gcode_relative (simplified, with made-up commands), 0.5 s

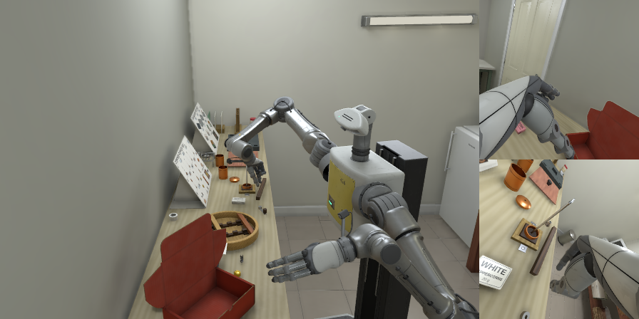R 322 -486 107, -23 17 -96, -52 -85 -3, 12, tips 15 30 134, 16 71 136, 7 47 80, -11 43 71. L 479 433 309, 70 -51 -50, -69 -67 -28, 104, tips 9 10 133, 25 -112 135, 6 -113 135, -11 -113 131. Base. Camera 752 1268 948, -18 -91 -37, -98 20 -2

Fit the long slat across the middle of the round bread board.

T1 G91 G1 X-16.4 Y-35.5 Z-1.7 A-5.3 B-7.9 C19.2 S11.5
